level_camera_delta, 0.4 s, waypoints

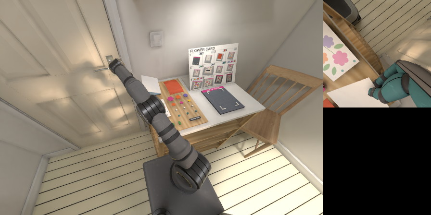R -120 464 555, 79 47 40, -49 87 -7, 0, tips 12 34 104, 15 42 105, 4 43 105. Base. Head -18 50. Camera 579, 0 77 64, 100 0 0

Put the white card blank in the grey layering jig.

R638499452500500500500t504520491i501487495m500494497 B500500500 E501500
